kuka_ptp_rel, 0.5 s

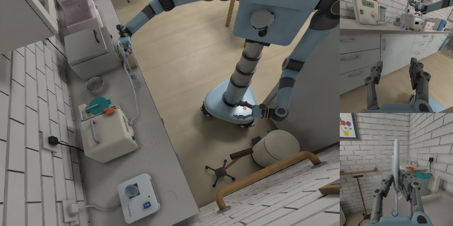R joints -8 72 52 7 73 -113, 452 -662 1063, 85 51 14, 51 -86 1, 17. L joints 7 -2 81 79 -81 94, 433 2 812, 13 -98 -17, -98 -16 12, 68. Torso joints 445. Camera 983 -82 1762, -37 -26 -89, -39 92 -10

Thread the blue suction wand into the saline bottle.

R: PTP_REL {A1 3.46, A2 -3.79, A3 1.81, A4 -5.48, A5 -2.89, A6 -1.23}
R: GRIP(0.3)
L: PTP_REL {A1 -0.03, A2 -0.01, A3 0.05, A4 -0.02, A5 0.00, A6 0.02}
